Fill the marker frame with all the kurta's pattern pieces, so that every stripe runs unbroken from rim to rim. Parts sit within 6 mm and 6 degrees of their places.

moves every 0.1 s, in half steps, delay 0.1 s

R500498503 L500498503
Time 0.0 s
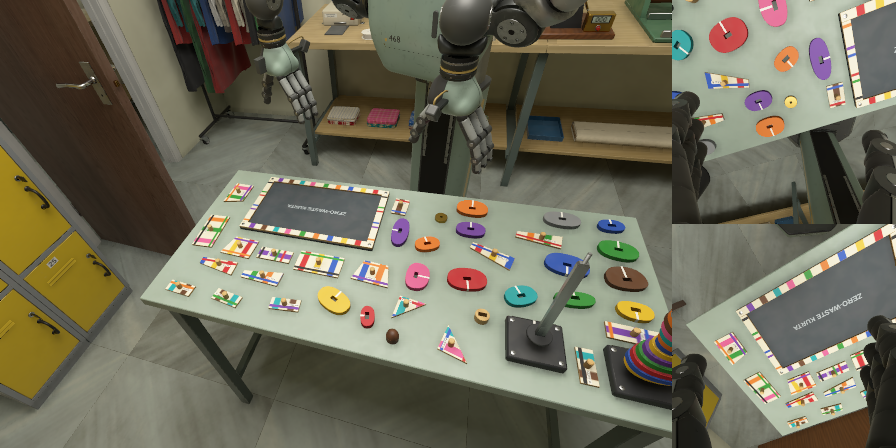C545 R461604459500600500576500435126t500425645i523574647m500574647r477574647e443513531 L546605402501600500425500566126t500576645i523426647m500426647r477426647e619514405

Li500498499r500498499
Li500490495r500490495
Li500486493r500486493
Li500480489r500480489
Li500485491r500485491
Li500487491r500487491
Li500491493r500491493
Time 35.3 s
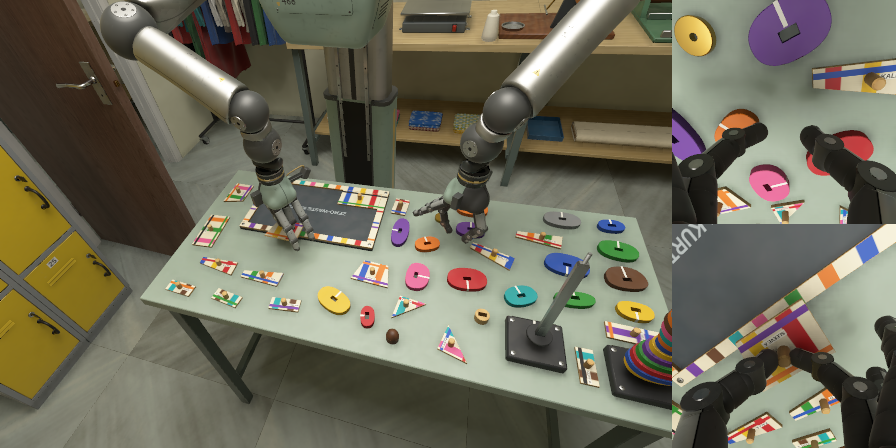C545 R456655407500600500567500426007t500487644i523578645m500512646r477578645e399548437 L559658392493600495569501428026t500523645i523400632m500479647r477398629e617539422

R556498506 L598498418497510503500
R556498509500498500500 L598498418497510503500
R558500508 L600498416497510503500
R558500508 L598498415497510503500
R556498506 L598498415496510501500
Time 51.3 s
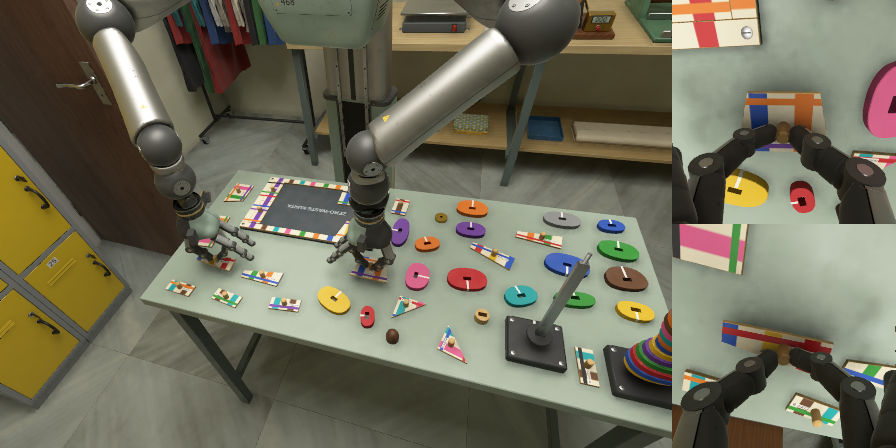C545 R412661391500600500600500509007t500487645i523588640m500511647r477588640e384545445 L506662379500600501591500458007t500512644i523407637m500488646r477408638e563544382

R500470503i500493504r500493504 L483468526500550500500
R501482501500502500500 L477480534500570500500i500504502r500499499e483500496
Ri500497501r500497501 L475492538499580499500
R500496503i500498501r500498501 L475496538499582499500i500504502
R500498503500502500500 L475498538500584500500i500505503
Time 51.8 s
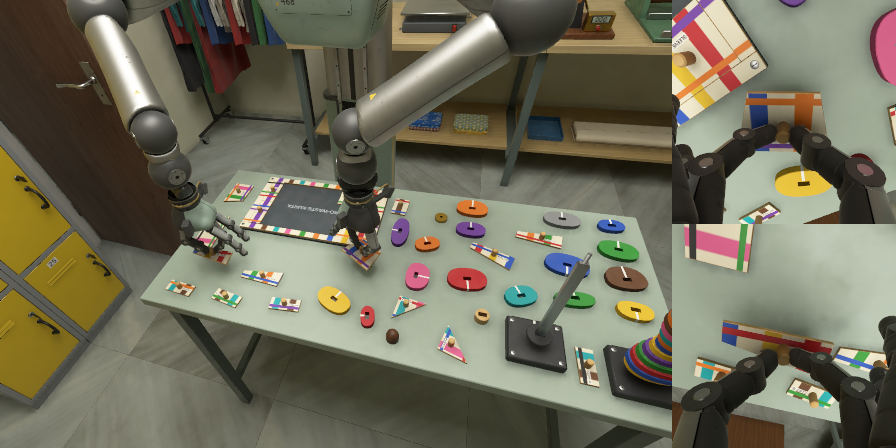C545 R412655391500600500600500508007t500487645i523581644m500511647r477581644e383540445 L501656386500600500553500415007t500512645i523414641m500488646r477415643e561540381

Ri500497501r500497501 L475498538500584500500
R500498503500502500500 L474498540500582500500e454490493
L474498540500584500500e461500495
R500498503500502500500 L475498538500584500500e469512498
L476498540500582500500
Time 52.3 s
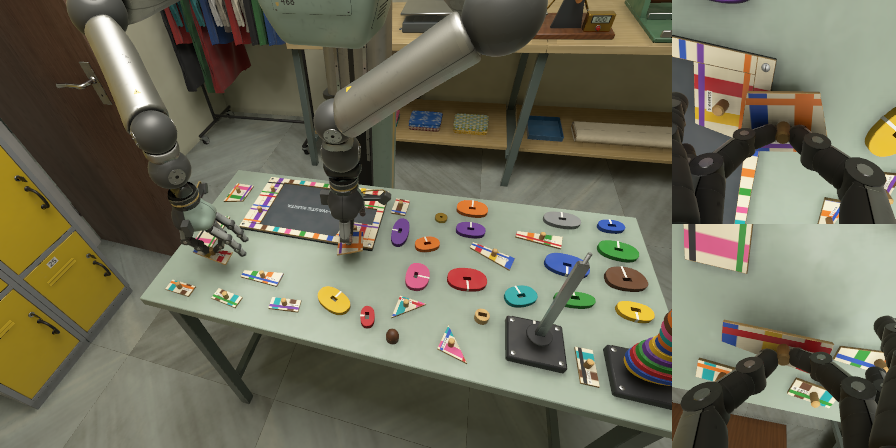C545 R412655391500600500600500506007t500487645i523578645m500511647r477578645e382541445 L494656396500600501477500403007t500512645i523419644m500488646r477416643e551538380

R500498503500502500500 L474498540500584500500
L475500538500584500500
R500498503500502500500 L475498538500582500500
L475498538500582500500
R501498501500502500500 L474498540499584501500e459504502
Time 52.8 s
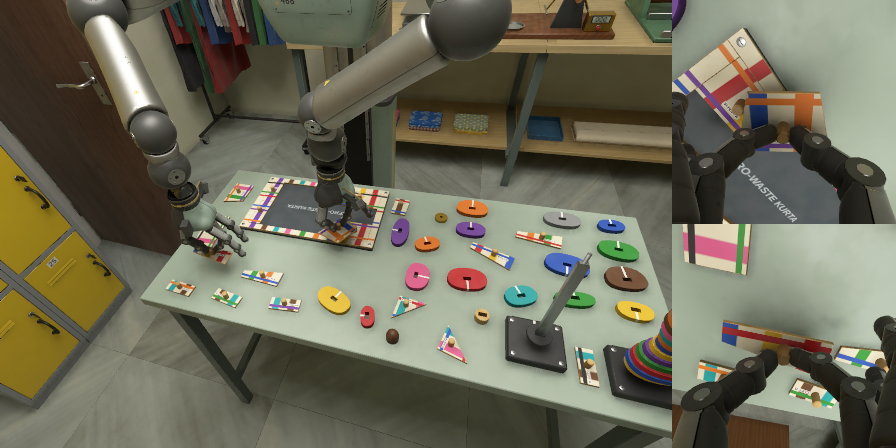C545 R412655391500600500600500505007t500487645i523578645m500511647r477578645e383541445 L487656406500600501415501447007t500512645i523419644m500488646r477416643e540539379

L475498538499582501500e463510504
R500498503499502501500 L478498538500580500500e459504505
L478498536500574500500e457500506
R500498503500502500500 L483504529500560500500e463502506
L488512519500542500500e468504507
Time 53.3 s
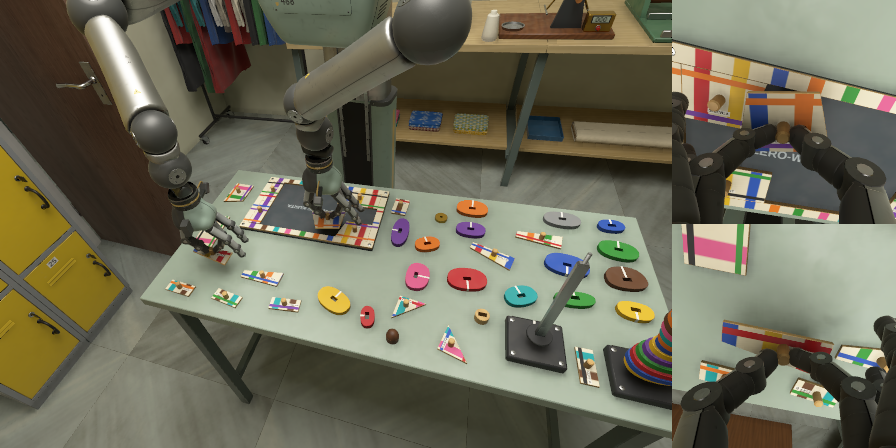C545 R412655391500600500600500503007t500487645i523578645m500511647r477578645e382541445 L480656416500600501402500518007t500512645i523419644m500488646r477416643e529539380

L494522511500524500500e480512505
L498528507500510500500e491520502
L503520503
hold
hold
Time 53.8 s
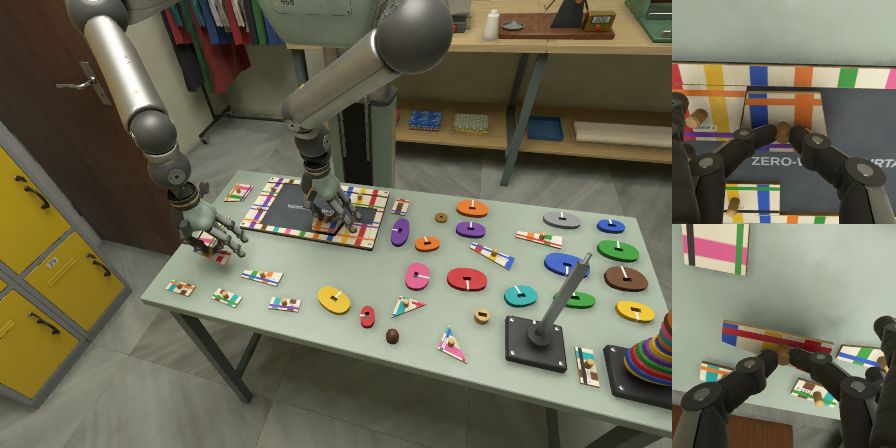C545 R412655391500600500600500503007t500487645i523578645m500511647r477578645e382541445 L479661418500600501406500534007t500512645i523419644m500488646r477416643e524542381

hold
L500502503499502501500e507510499
L500506503499504501500e508518500
R501498501 L503510503500504500500e511522501
L503510500e511520501
L501508499e508514500
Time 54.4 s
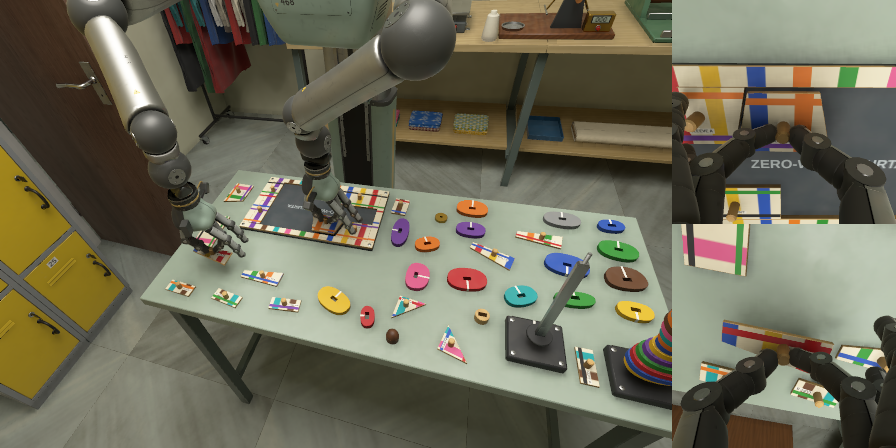C545 R412655391500600500600500503007t500487645i523578645m500511647r477578645e382541445 L479663418500600500407500536007t500512645i523419644m500488646r477416643e525546381

L503506497t500494498m500509497r500496498
L503504497t500498499m500503499r500499499
L503504500t500501500m500499500r500501500
Lr500501501
Lt500501500m500499500
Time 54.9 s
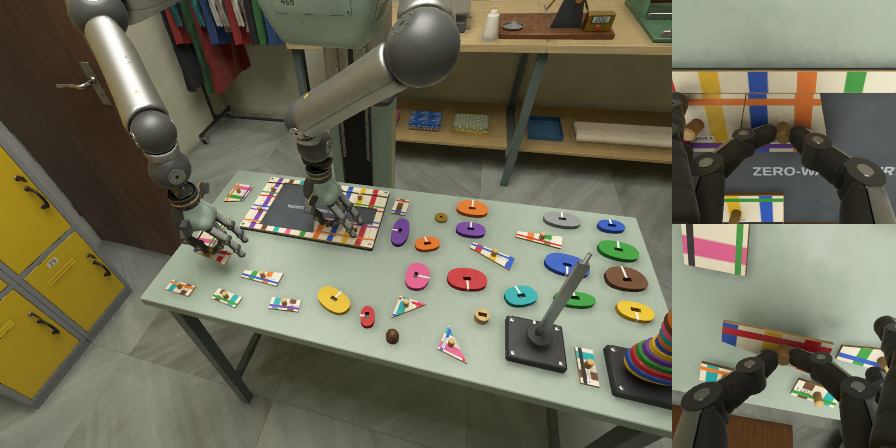C545 R412655391500600500600500503007t500487645i523578645m500511647r477578645e382541445 L480665417500600500407500536009t500513645i523419644m500487646r477416643e527548381

Lt500501500m500499500
Lt500504500i500496498m500497500r500498499
Lt500509500i500490494m500493500r500492495
Li500489493r500488491
L501498501i500490493r500491494
Lt500502500i500490492r500489491
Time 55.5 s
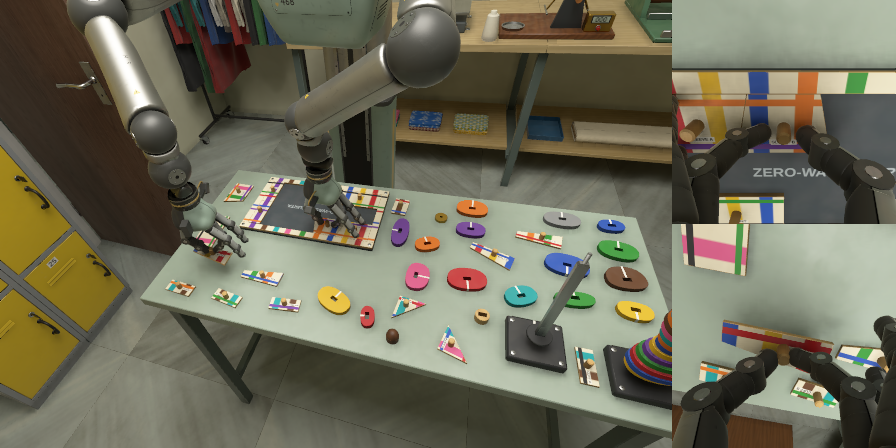C545 R412655391500600500600500503007t500487645i523578645m500511647r477578645e382541445 L480665417500600500407500536022t500521645i523411640m500481646r477410639e527548381

Li500490492
hold
Li500495496r500496497
hold
R503498503 L501490501r500499499
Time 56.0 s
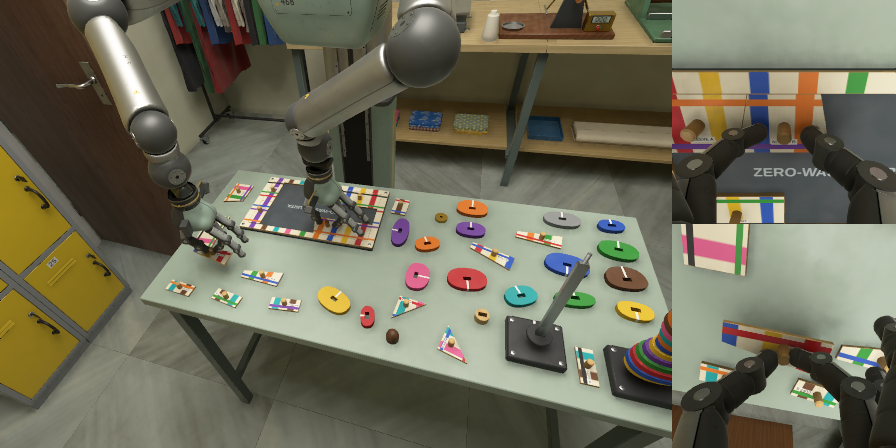C545 R412655391500600500600500503007t500487645i523578645m500511647r477578645e382541445 L480665417500600500407500536026t500523645i523399630m500479646r477398630e527548381

R510498505 L503472500500498500500
R516498509 L510464496500490500500r500498498
R523498511 L522470491501480499500
R530498513 L536480486501462499500
R537498515 L554490476501440499500
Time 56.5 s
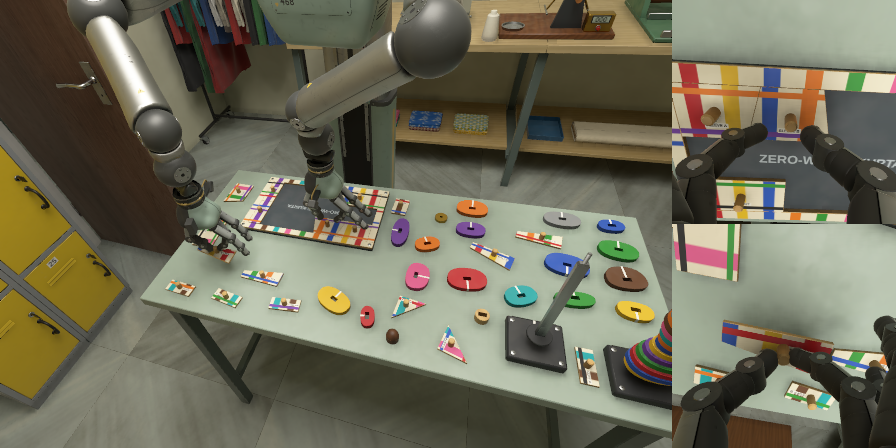C545 R415655392500600500600500503007t500487645i523578645m500511647r477578645e383541445 L482659416500600501404500529026t500523645i523397629m500479646r477399631e531544380

R540500518 L567498470503426500500
R540500518 L570500470503422500500
R539498519 L570500470503420500500e594500510
R539498519 L568498471504418502500e597494515
R539498519 L567498473504418502500
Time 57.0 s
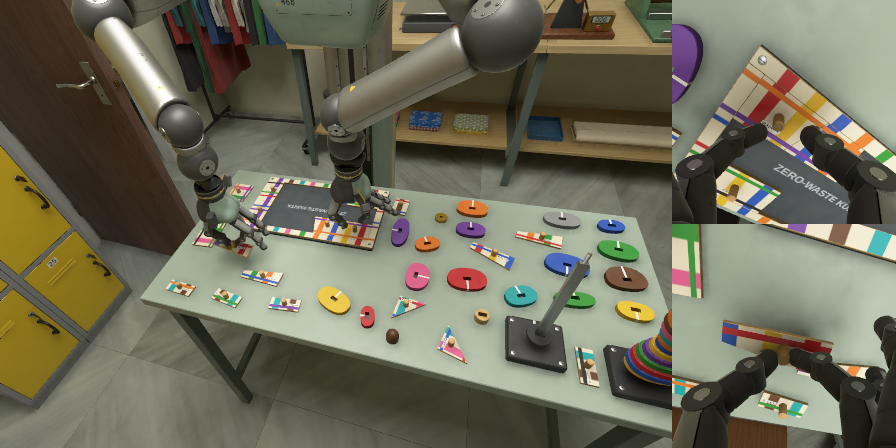C545 R425655396500600500600500503007t500487645i523578645m500511647r477578645e385542444 L499658408499600503407500463026t500523645i523397629m500479646r477399631e555544381

R539500519 L567498473504418502500
R537500518 L565500471504418502500
R539498519 L564500473501418501500
R539498519 L564498473501418501500
R537498518e521500487 L565498474501416504500e577492547
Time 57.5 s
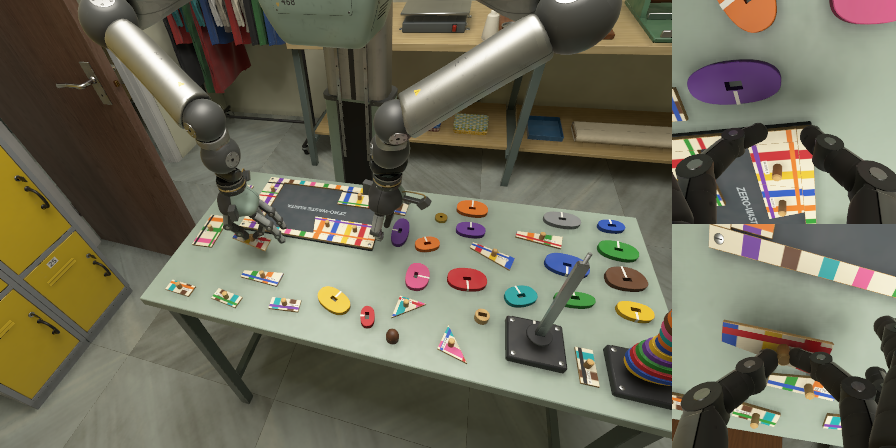C545 R436655401500600500600500503007t500487645i523578645m500511647r477578645e388544442 L516658400494600504460502408026t500523645i523397629m500479646r477399631e581544389

R537498518 L565500474500416503500
R537498518 L565498474500418503500
R537500521 L564498473500418503500
R537500518 L565498474500418503500
R539500519 L564498473498418504500
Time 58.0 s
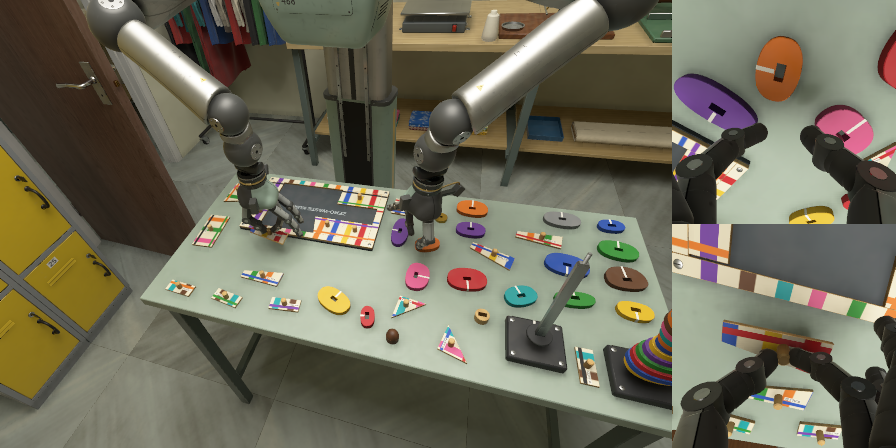C545 R446655405500600500600500503007t500487645i523578645m500511647r477578645e393545439 L534658392490600499536503407026t500523645i523397629m500479646r477399631e601542403

R539498519 L564498473497420503500
R539498519 L568500471497418503500
R536498516 L567498470497420503500
R534500518 L568498471497422500500
R537500521 L571498469496420501500
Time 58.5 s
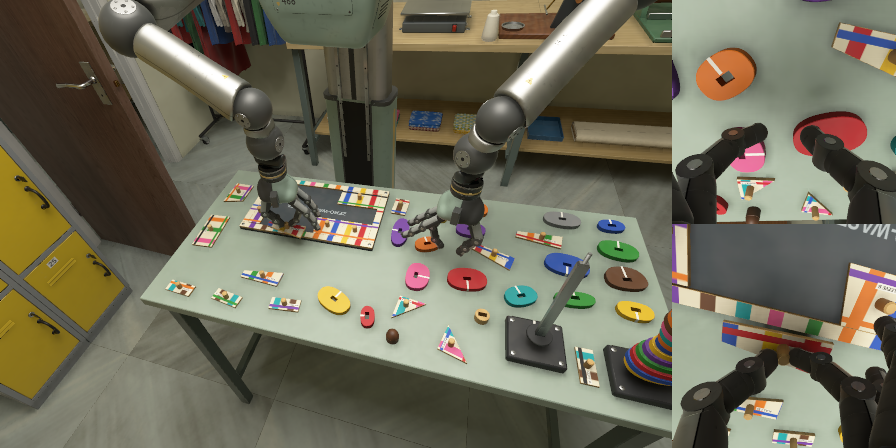C545 R457655410500600500600500503007t500487645i523578645m500511647r477578645e399547437 L552658384492599490591503459026t500523645i523397629m500479646r477399631e612541415

R539498519 L573498467496422501500
R537498518 L574498466497426500500
R537498518e530502489 L579498462496428498500
R537500518 L586498458496430498500
R537498518 L590494454497440500500
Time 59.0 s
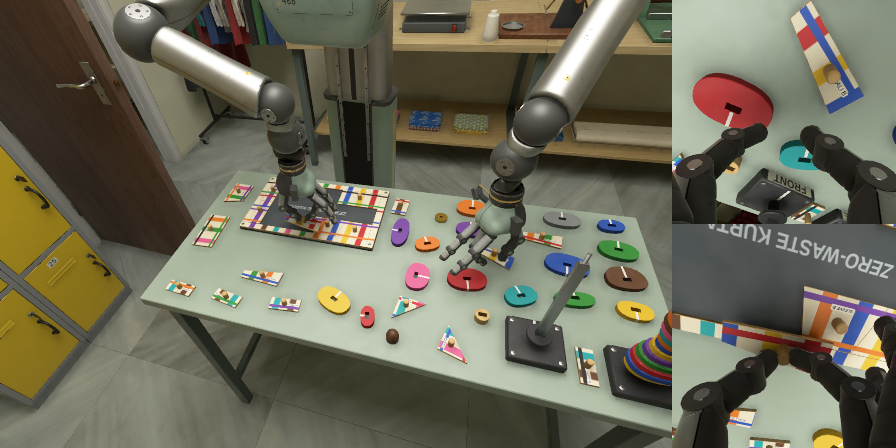C545 R467655414500600500600500503007t500487645i523578645m500511647r477578645e405549434 L573658374502599484596503529026t500523645i523397629m500479646r477399631e616539422

R537498518 L594494449497454500500
R539498519 L592496447497470500500
R539500519 L588498446496484498500
R537500518 L578500444495494497500
R537498518 L569502439495498497500
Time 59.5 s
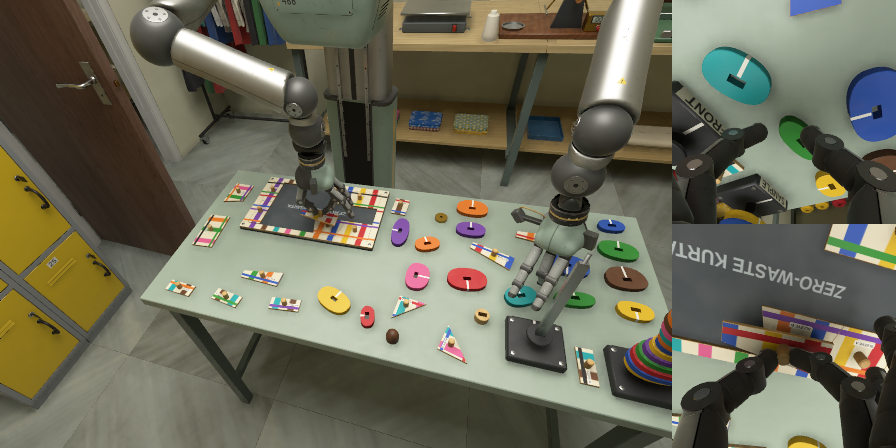C545 R477655418500600500600500503007t500487645i523578645m500511647r477578645e413551432 L596658360507598484578504562026t500523645i523397629m500479646r477399631e617539423

R536498519 L549504435494498500500e475508460
R536500519 L528506435494500500500e467506451
R536500519 L505504434
R539498519 L488506438
R537498518 L475506448499500499500
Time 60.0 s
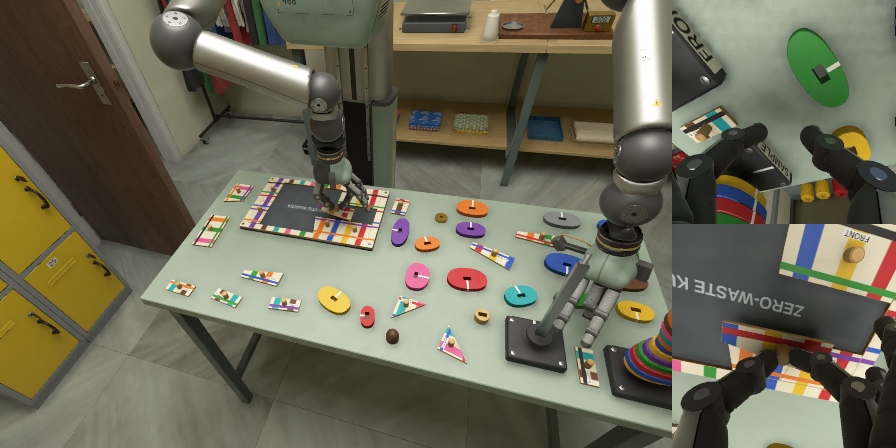C545 R488655423500600500600500503007t500487645i523578645m500511647r477578645e422553431 L609660341508598480577506563026t500523645i523397629m500479646r477399631e610541413

R537498518 L465504448499502499500
R537498518 L464502454500504500500
R536498519 L466500458503504500500
R530498516 L474498462503504500500
R523498511 L481498466504504499500
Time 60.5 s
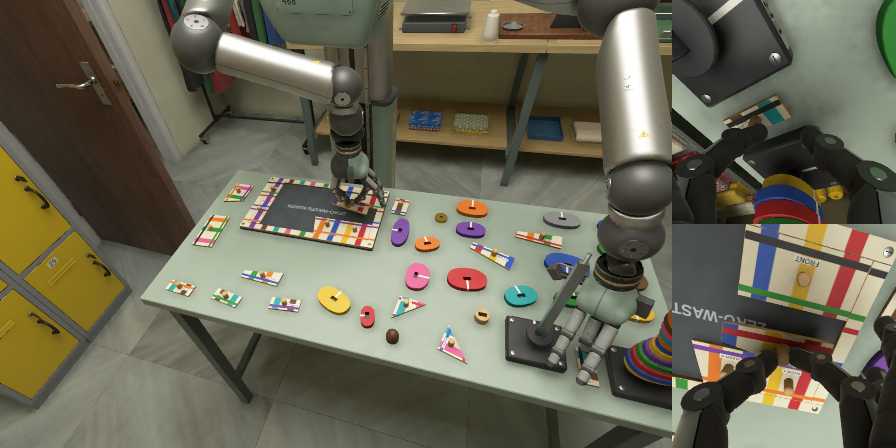C545 R499655427500600500600500503007t500487645i523578645m500511647r477578645e431555431 L602662327508598481578505562026t500523645i523397629m500479646r477399631e598545401

R514510509 L490498474506504500500
R505528506e518510502 L491496481
R500530503e514514504 L495496491501502499500
R500516503e507508502 L499496499
Re503502500 L500496503500500500500
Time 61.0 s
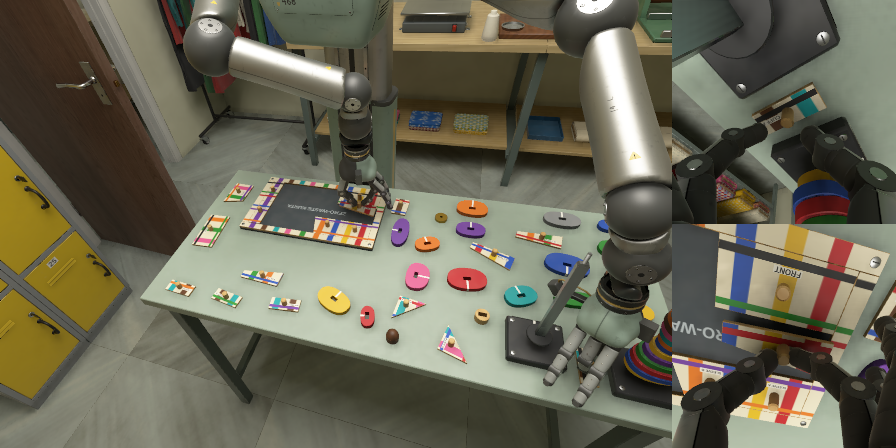C545 R502660429500600500600500502007t500487645i523578645m500511647r477578645e436557431 L599662319508598484580503560026t500523645i523397629m500479646r477399631e588548394

hold
hold
hold
hold
L496496504
hold
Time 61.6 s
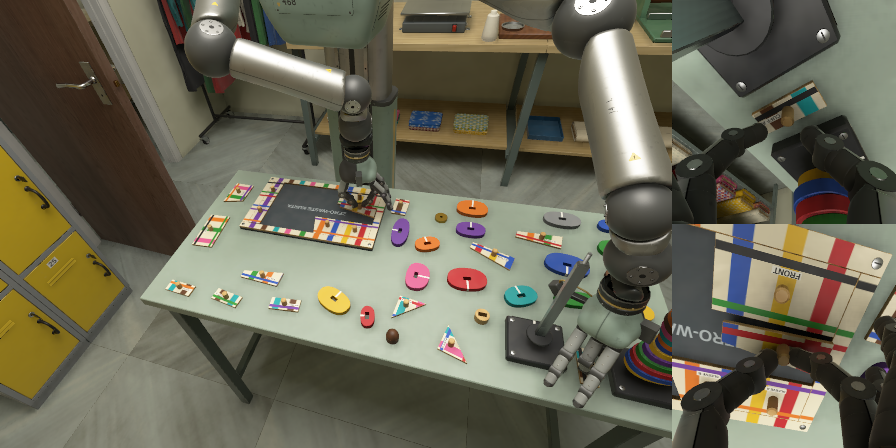C545 R502660429500600500600500503007t500487645i523578645m500511647r477578645e436558431 L599662319508598484580503560026t500523645i523397629m500479646r477399631e588549394

L498494504
hold
hold
R500500503 L498506504t500498500m500501500r500498498
R500502503500502500500 L498514507t500495500m500504500
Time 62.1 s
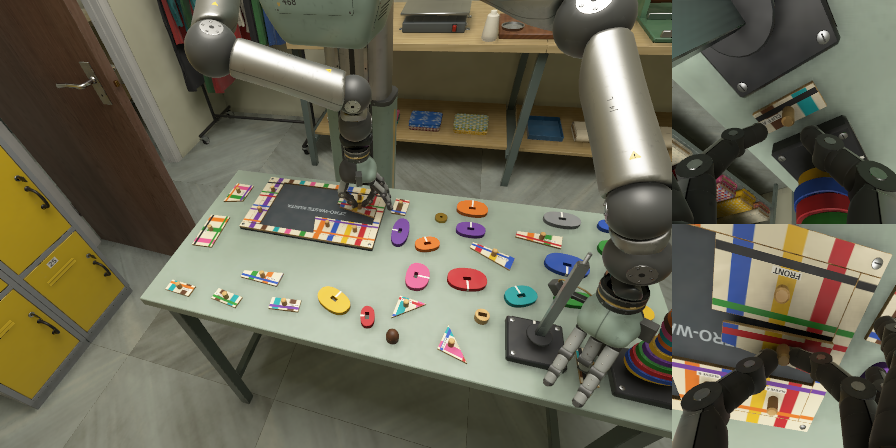C545 R502660429500600500600500503007t500487645i523578645m500511647r477578645e436558431 L599662319508598484580503560026t500523645i523397629m500479646r477399631e588548394

R500506503 L498518507t500495500
R500510503 L501516504t500495500m500504500r500498498
R501510504 L500510503t500495500m500504500
R502506506t500506498m500490496 Lt500495500m500504500
R502504506t500502499m500497499 L498498504t500495500m500504500
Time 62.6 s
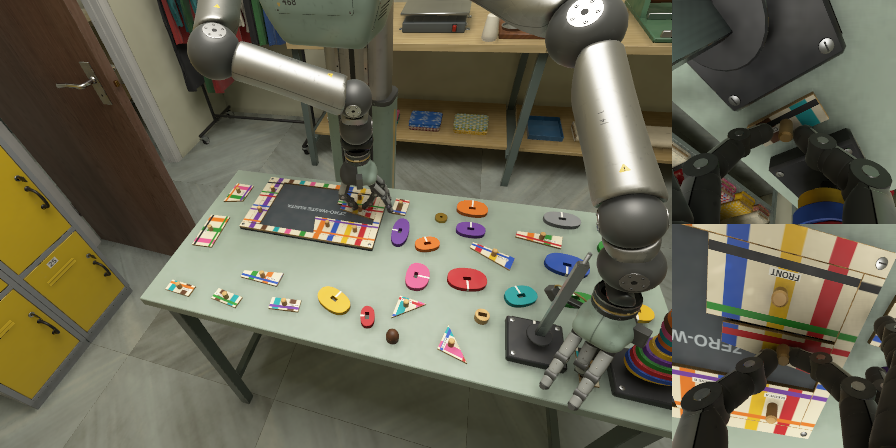C545 R502663429500600500600500502007t500487645i523578645m500511647r477578645e437559432 L599667320507598484580503560016t500517645i523397629m500483646r477400631e587551394

R504502504t500500499m500501500 Lt500495500m500505500
Rt500500499 Lt500495500
Rt500500499m500502500 Lt500498499i500501501m500504499r500498498
Rm500502500 Lt500495497i500503503m500508496r500500499
Rt500499500m500504500 Lt500492496i500506505m500513494r500504503
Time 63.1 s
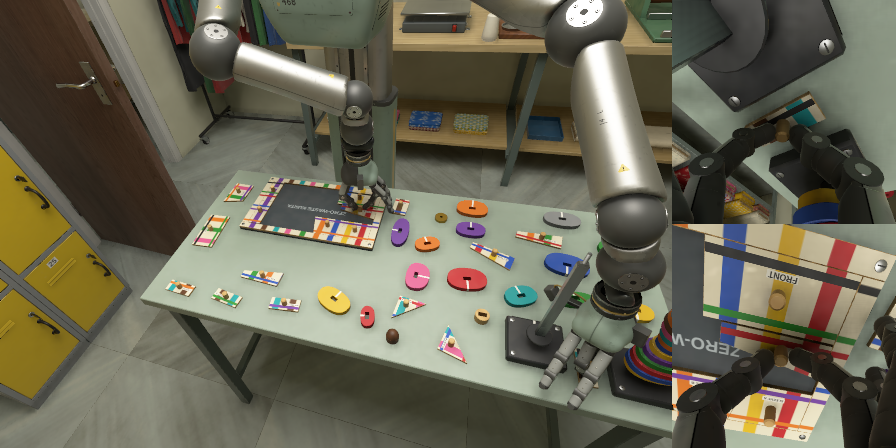C545 R503663429500600500600500502011t500483645i523578645m500512647r477578645e437559432 L598667320508598484580503560008t500513645i523398629m500487647r477400632e587552394

Rt500495500i500508496m500507500r500508496 Li500507505r500506505
Rt500492500i500516491m500508500r500516491 Lt500492497i500506505m500513495r500505504
Rt500492500i500517490r500517490 Li500506505r500504502
Rt500497500i500515490r500515490 Li500507505r500503502
R497496503i500510492r500510492 L500494503
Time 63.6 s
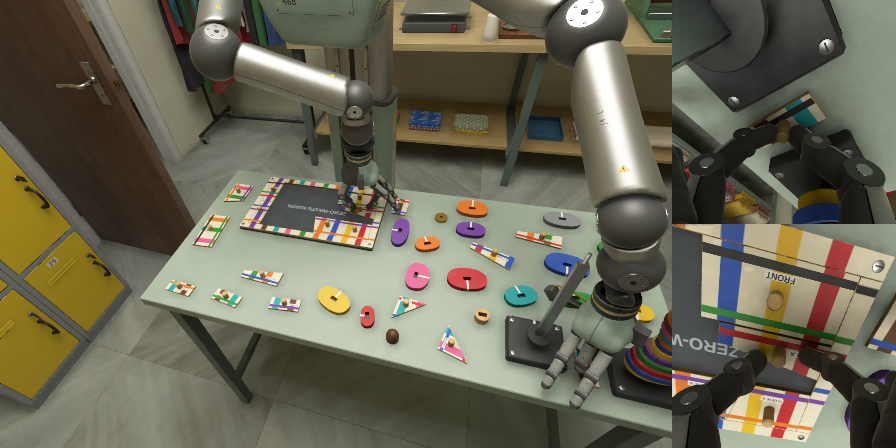C545 R503663429500600500600500502027t500476645i523593637m500520647r477593637e437560432 L599667320508598484580503560007t500512645i523406637m500488646r477410639e587552394

R497482503t500502500i500507494r500507494 L498478504m500512495r500505503
R497468503 L500466506i500504503r500504503
R491468502499496501500t500501500i500503498r500503498 L503472519497498500500i500505503r500504502e525474513
R483478502499490501500 L508486530494496500500i500504502
R469488501500482500500 L511494536494496500500i500500499r500500499
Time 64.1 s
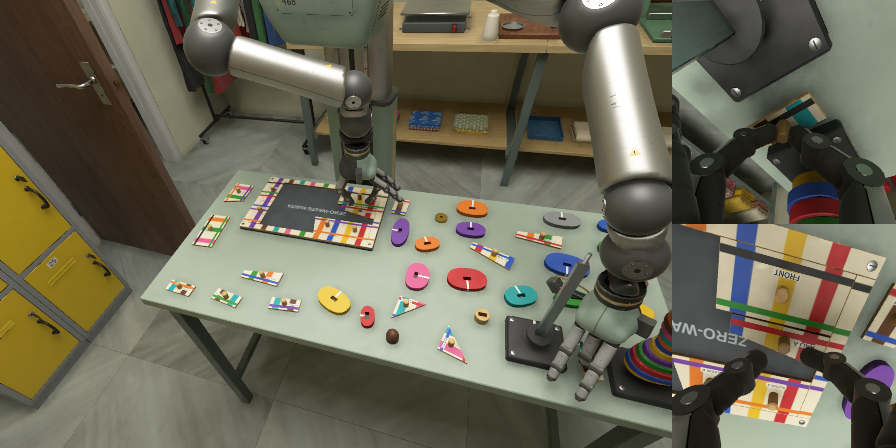C545 R502658429500600500600500504026t500477645i523603629m500521647r477603629e436557431 L599662322508598483580504560007t500512645i523415642m500488646r477415642e591547395

R457494500501478499500 L515496538494496500500i500501500r500502501
R451498499500474500500 L520494541i500504502r500505502
R451500499500474500500 L526492541497496500500
R451500499500474500500 L529492544i500505502r500504502
R453498499500474500500 L530492546r500503501
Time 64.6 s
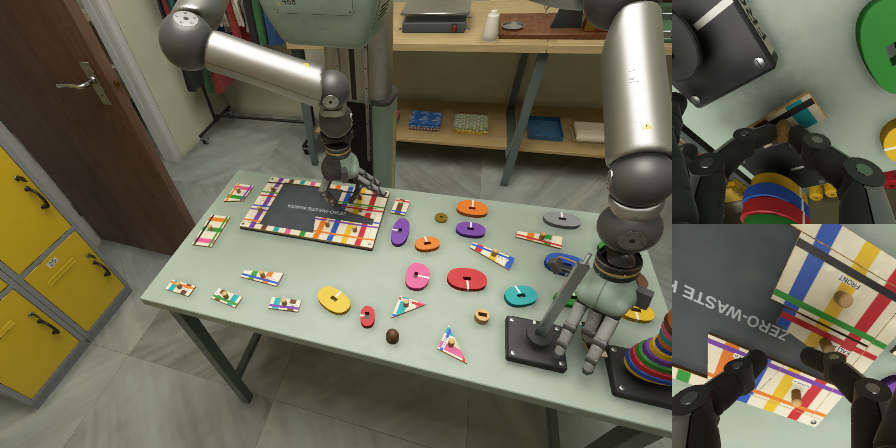C545 R490657428500600500597500526026t500477645i523603629m500521647r477603629e426553430 L605661332509597480577506563007t500512645i523419644m500488646r477420644e602543405

R453498499500474500500 L525492552500498500500
R451498499500474500500 L518490559i500501501r500502501
R451500499500472500500 L503488564503500500500
R452498500500472500500 L485486567504500502500
R452498500500474500500 L462488566504502502500
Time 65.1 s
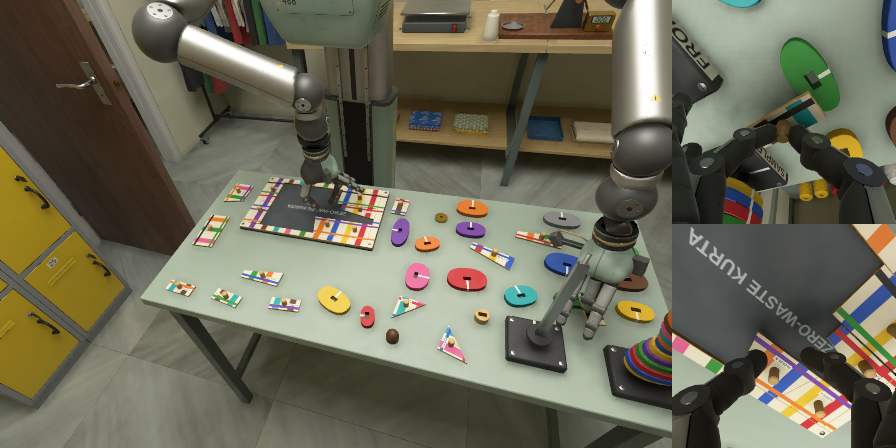C545 R478657427500600500587500550026t500477645i523603629m500521647r477603629e415549431 L609659347509598481577506564007t500512645i523421645m500488646r477422645e613540416

R451500499500474500500e470478505 L447492566506502500500
R452500497500474500500 L433492560506502500500
R451498499501474501500 L422492556504504502500
R452498500500474500500 L412492560503506500500
R452498500500474500500 L403490565503508500500
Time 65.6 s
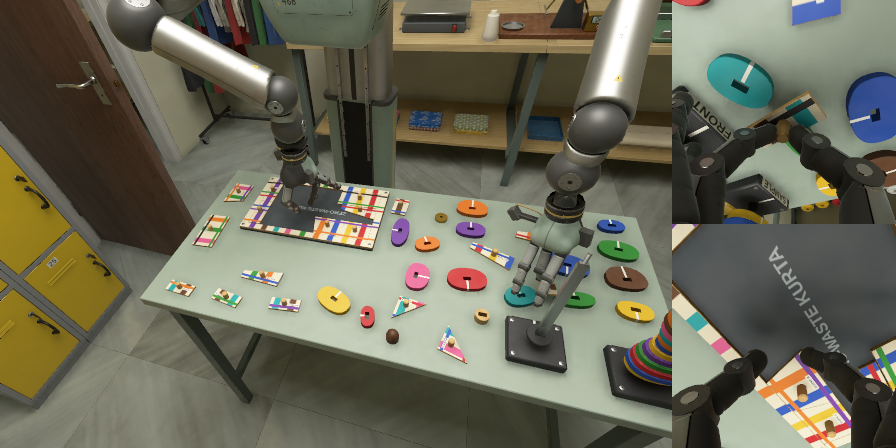C545 R464657427500600500572500570026t500477645i523603629m500521647r477603629e405543433 L592657363508598484579504562007t500512645i523422645m500488646r477422645e617539423

R452498500500474500500 L394492570500514500500
R452498500500474500500 L391494573500520500500
R452500497500474500500 L391498576500524500500
R452498497500474500500 L391498576501528501500e471508456
R452498497500474500500e465492518 L392498577501532501500e463506447
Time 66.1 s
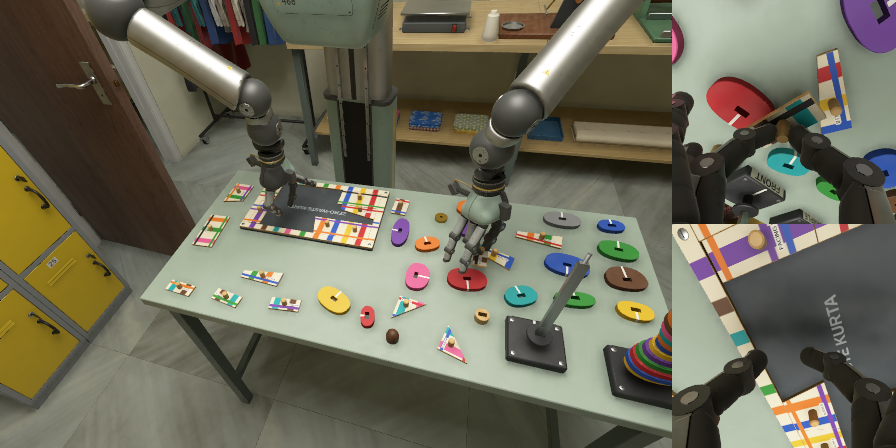C545 R451657426500600500552500585026t500477645i523603629m500521647r477603629e396539437 L563656383505598483588503547007t500512645i523422645m500488646r477422645e615540420

R452500500500474500500e459502523 L395496572500534500500
R452500500500472500500e462502523 L394500576500538500500
R452500500500472500500e462508526 L395500575500540500500
R453498499500474500500e459508529 L398498575501540501500
R452498500500474500500e463502528 L396498576501540501500
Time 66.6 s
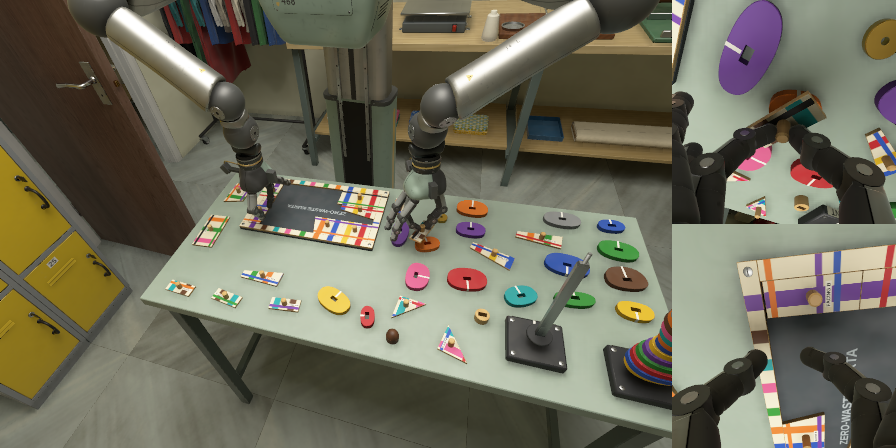C545 R438657425500600500529500596026t500477645i523603629m500521647r477603629e385538443 L535656402499598483599503515007t500512645i523422645m500488646r477422645e601544403

R452498500500474500500e467502526 L399498574500540500500
R451500499500474500500e466510531 L397498573500542500500
R451500499500474500500e466506531 L396498576500544500500
R451498499500472500500e471504528 L396496576500544500500
R453498499500474500500e468504531 L401498575500542500500
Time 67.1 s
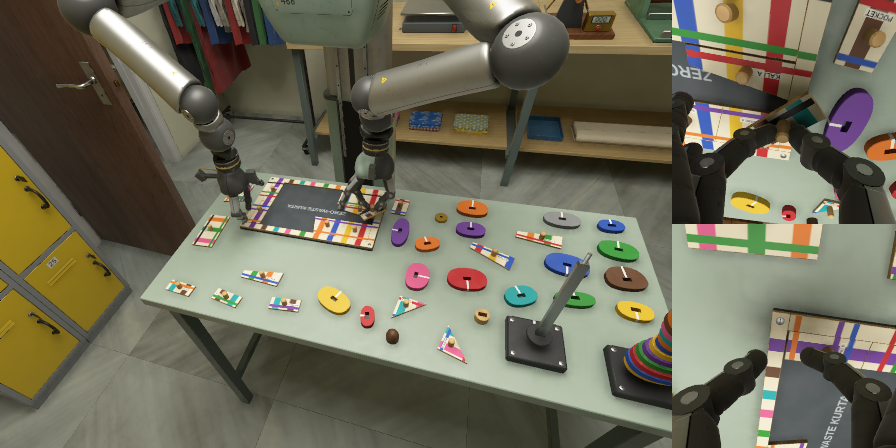C545 R427657424500600500507500600026t500477645i523603629m500521647r477603629e375539452 L510655420493598484598504479007t500512645i523422645m500488646r477422645e565554385

R455498500500474500500e476504527 L399498574500542500500
R455500500500474500500 L399498576500542500500e334506512
R453498499500474500500e479498524 L399496576500544500500e339492523
R453500499500474500500e477506528 L401498572500542500500e351478534
R455498497500472500500e480502526 L399496574501540501500e373480544
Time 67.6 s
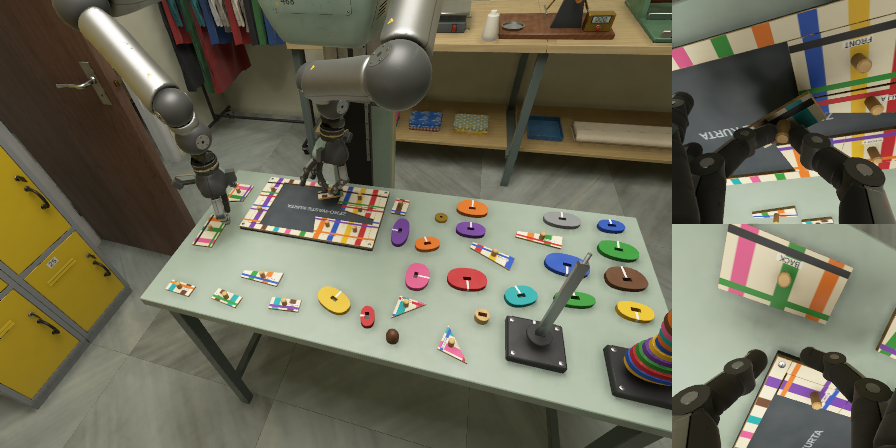C545 R413658423500600500482500598026t500477645i523603629m500521647r477603629e368539459 L483655440487599488582503442007t500512645i523422645m500488646r477422645e519559386

R456498499500474500500e486494518 L405498571501538501500
R459498496499476501500e483502523 L411498566500536500500
R469498498500480500500e488512519 L432504553500528500500
R476500500500484500500e489510518 L450510540501520501500
R484506501500490500500 L472520520501510501500
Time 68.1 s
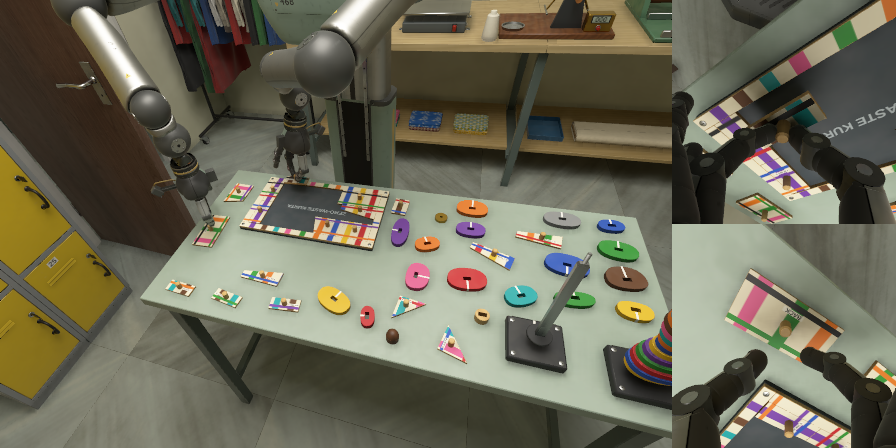C545 R401658422500600500458500591026t500477645i523603629m500521647r477603629e362540466 L456656458484599494556504418007t500512645i523422645m500488646r477422645e492557399

R494512500 L491528508
R499510499500498503500 L500520503
hold
R503498503500500500500
R503498503 L503498503500502500500
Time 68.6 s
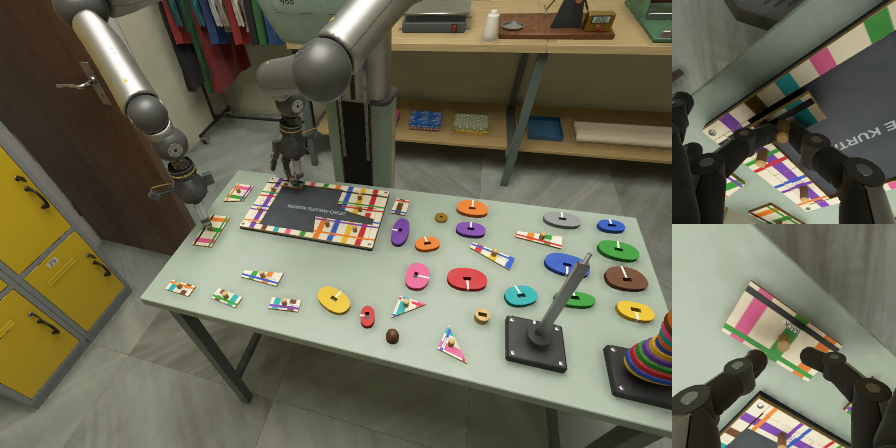C545 R399660422500600500455500589026t500477645i523603629m500521647r477603629e362542467 L454661460484599494554504416007t500512645i523422645m500488646r477422645e490561401

hold
hold
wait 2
L504500499
R506496500 L506500498
hold
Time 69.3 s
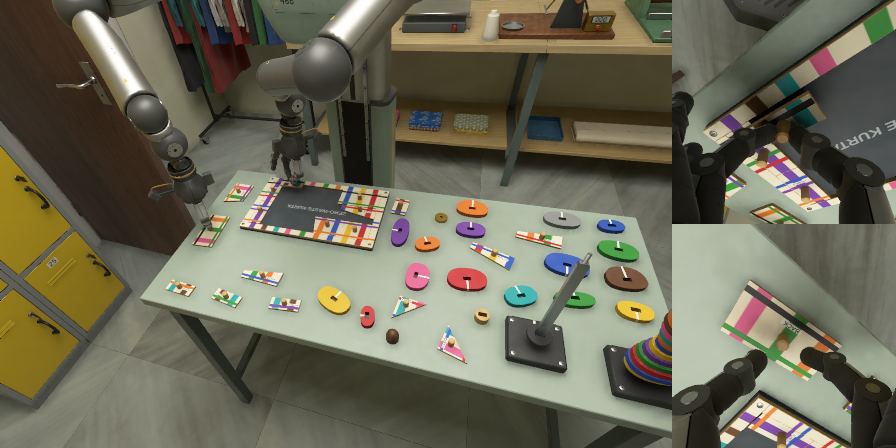C545 R399660422500600500455500589026t500477645i523603629m500521647r477603629e362542467 L454661460484599495553504416007t500512645i523422645m500488646r477422645e490561401

R504498499
hold
hold
R501512501t500503500m500498500 L503502500
R499524501t500505500m500495500 L503506500
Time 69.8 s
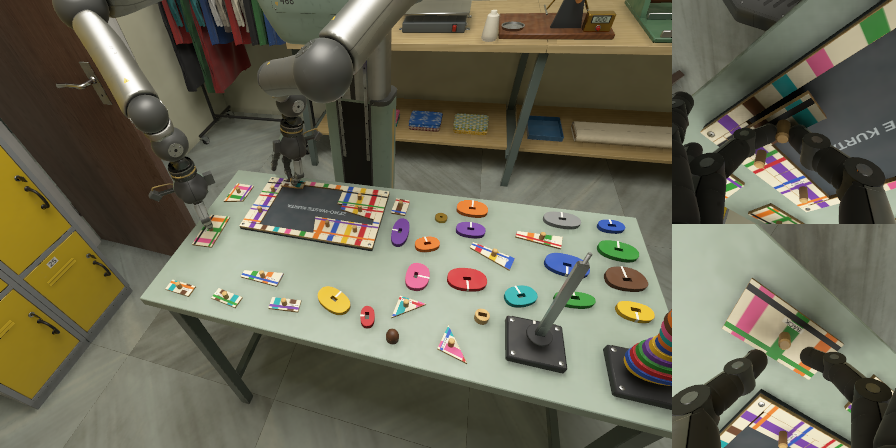C545 R399660422500600500455500589026t500477645i523603629m500521647r477603629e362542467 L454661460484599495553504416007t500512645i523422645m500488646r477422645e490561401

R500526500t500505500 L503510500
R500520500t500505500m500495500 L501510501
R501512501t500505500m500495500 L501508504
Rt500505500m500495500 L500508506t500494498m500510496
R504500502t500505500m500495500 L500504506t500498499m500503499
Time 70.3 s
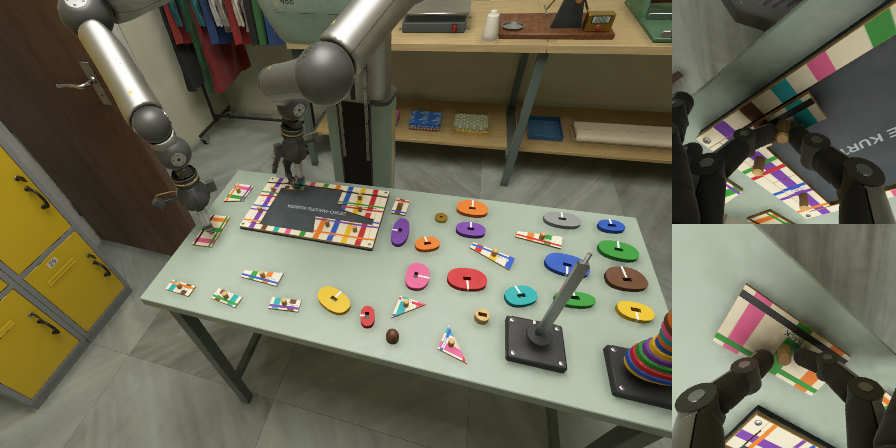C545 R399666422500600500455500589014t500483645i523603629m500515647r477603629e363545466 L454663460484599495553504416007t500512645i523422645m500488646r477422645e491562401

Rt500505500m500495500 L501502504t500501500m500499500
R503498500t500502499m500497499
Rt500504498i500498502m500492496r500498502 Lt500501500m500499500
R501498501t500507497i500495505m500487494r500495505 Lt500501500
Rt500508496i500492506m500487494r500492506 Lt500503500m500497500
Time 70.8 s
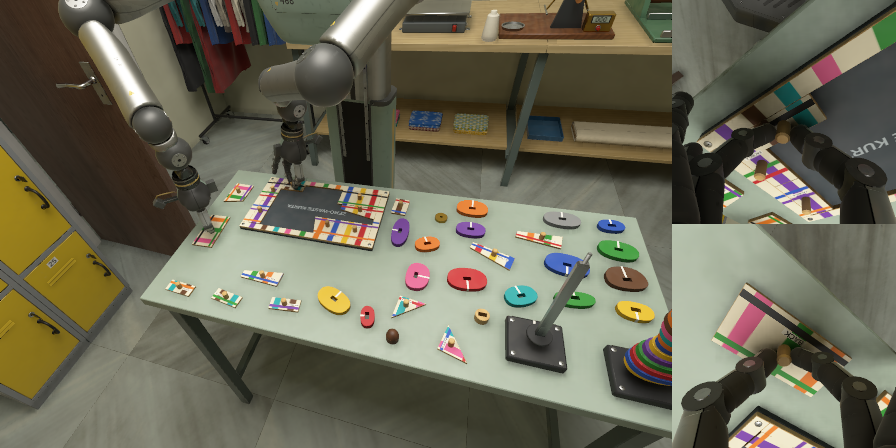C545 R399666422500600500455500589008t500486645i523602630m500512647r477602629e363546466 L454664460484599495553504416010t500514645i523422645m500486647r477422645e491563402

Rt500509497i500493506r500493506 Lt500508500i500492496m500494500r500492496
Ri500494505r500494505 Lt500508500i500486492m500493500r500485491
Rt500508497i500493505m500487495r500493505 Li500483489m500495500r500481488
Li500484489m500498500r500484490
R503488500 L503490500499498501500i500489491r500489492
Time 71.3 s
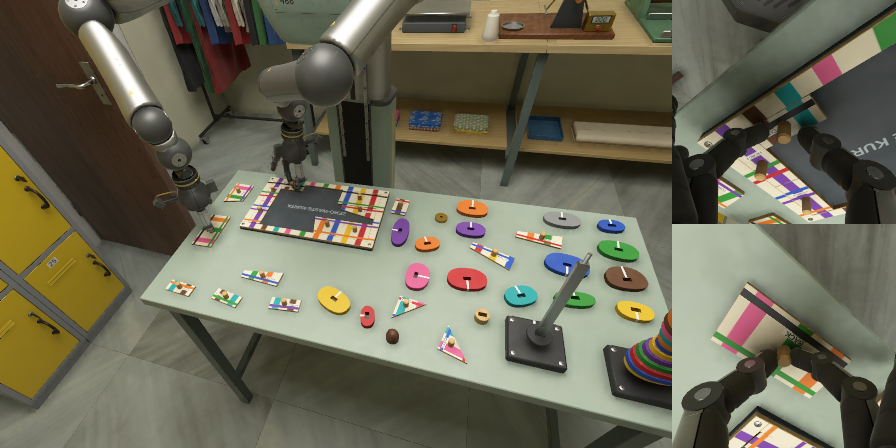C545 R399666422500600500455500589007t500487645i523592638m500511646r477592638e363546466 L454664460484599495553504416024t500521645i523410639m500480647r477410638e491563402

R504472502i500496502r500496502 L504472502i500493494r500494495
R508460503500504500500i500496502r500496502 L514464498500496500500
R518456508500510500500i500495502r500495502 L533470489500490500500i500496496r500498498
R533462510500518500500i500495502r500495502 L561484475501480501500i500496496
R549474516500526500500i500495502r500495502 L591494461504470502500
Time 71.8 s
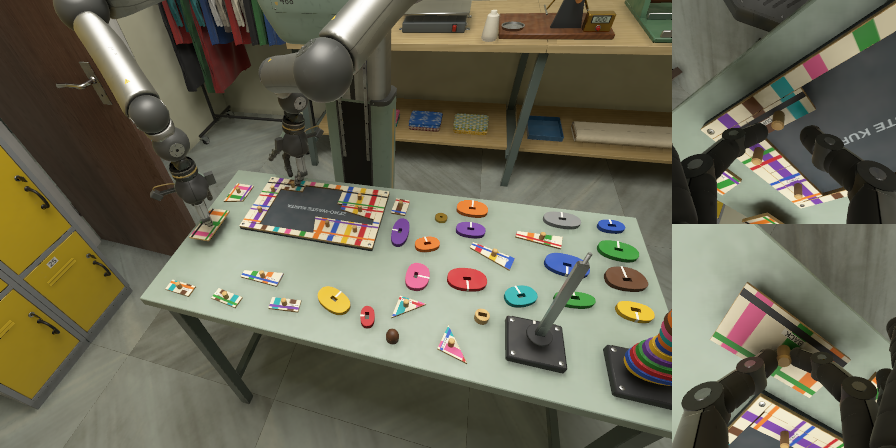C545 R400659422500600500458500591007t500487645i523584642m500511647r477584642e362542467 L457658459484598494557504418026t500523645i523402633m500479647r477398630e491560400

R557486519500532500500i500495502r500495502 L613498453504466502500e588496448
R562494522501534501500 L620500452503464500500
R561498523501536501500e518512476 L619500453503462500500i500496496
R561498523500536500500 L622500453503460500500
R560498522500536500500 L620500454503462500500
